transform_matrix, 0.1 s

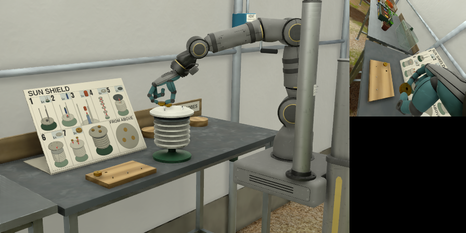R 343 350 1070, 4 3 -100, 72 69 5, 11, tips 14 22 90, 14 55 92, 6 37 53. Base. Camera -687 1350 1355, 68 -70 -22, -72 -70 0
matrix: -0.694 0.719 0.039 0.343 0.720 0.693 0.029 0.350 -0.006 0.048 -0.999 1.070; gripper: 0.011; thumb: 0.014 0.022 0.090; index: 0.014 0.055 0.092; middle: 0.006 0.037 0.053
base: 0.000 0.000 0.000

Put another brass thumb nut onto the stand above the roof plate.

matrix: -0.823 0.568 0.025 0.352 0.568 0.822 0.041 0.326 0.002 0.048 -0.999 1.101; gripper: 0.000; thumb: 0.014 0.028 0.088; index: 0.016 0.047 0.088
